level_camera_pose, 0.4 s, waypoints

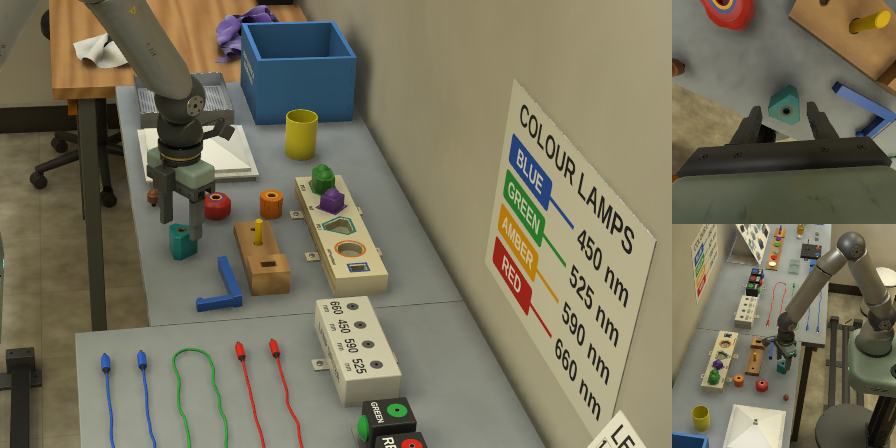R -190 948 1549, 0 100 0, 75 0 -66, 60. Base. Camera 1002, 3 52 86, 100 -6 0
R453737637500600500575500434060 B500500500

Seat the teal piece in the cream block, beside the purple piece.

R452742637500600500575500434060
